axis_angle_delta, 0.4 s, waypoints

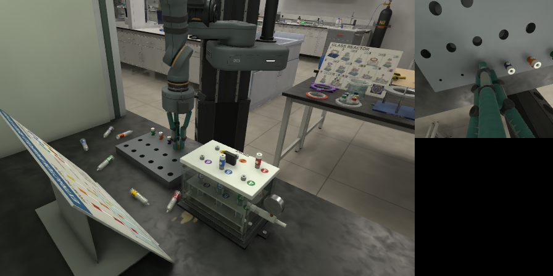R 312 -250 46, 0 -1 -100, -36 -93 1, 11. Camera 1062 -300 485, -86 17 -48, 17 98 5

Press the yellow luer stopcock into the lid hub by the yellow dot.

position: 0.6 0.2 3.3; rotation: 0.92 -0.38 -0.01 0.5; gripper: 0.0
